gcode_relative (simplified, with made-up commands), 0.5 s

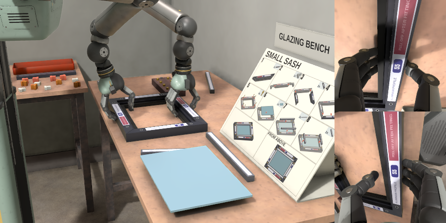R 314 63 42, 29 6 -96, -94 -19 -29, 50, tips 0 -34 145, 23 33 147, 0 33 147, -23 33 147. L 545 108 18, 0 1 -100, 98 20 0, 49, tips 0 34 145, 23 -32 147, 0 -33 146, -23 -33 146. Base. Camera 365 -1301 548, 8 93 -35, 100 -9 -1

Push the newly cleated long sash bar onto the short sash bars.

T1 G91 G1 X-2.6 Y-1.2 Z6.2 A0.0 B0.0 C0.0 S49.5
T1 M100 (middle) 0.0 0.2 -0.9
T1 M100 (ring) 0.0 1.0 -0.2
T2 G91 G1 X0.7 Y0.6 Z11.4 A0.0 B-0.1 C0.0 S53.2
T2 M100 (thumb) 0.0 22.5 4.7
T2 M100 (index) 0.0 -14.6 2.8
T2 M100 (middle) 0.0 -13.4 2.4
T2 M100 (ring) 0.0 -14.1 2.3
